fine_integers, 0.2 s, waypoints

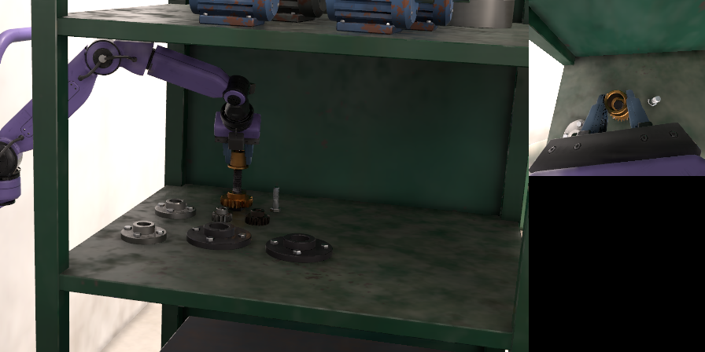R 550 264 1104, -11 63 -76, 98 17 0, 35. Camera 1018 -1588 1514, -21 95 -23, 97 23 5
54966,26363,110408,-16342,-19428,-5931,3468

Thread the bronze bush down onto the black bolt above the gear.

54966,26363,110208,-16349,-19417,-5888,2043
